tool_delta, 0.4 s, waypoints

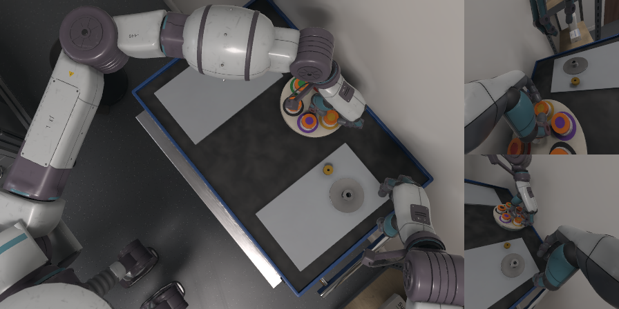R 337 895 32, 0 100 1, 27 -1 96, 43, tips 21 26 153, 34 89 155, 9 89 154. L 248 985 263, -4 100 0, -92 -4 38, 15, tips 25 -33 133, 27 -82 136, 9 -55 80. Base. Camera 1042, 0 99 17, 100 0 0

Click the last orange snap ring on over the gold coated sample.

R547519558500500502499t500500500i500500500m500500500 L499500500500500498505t500505500i500496499m500500500 B500500500
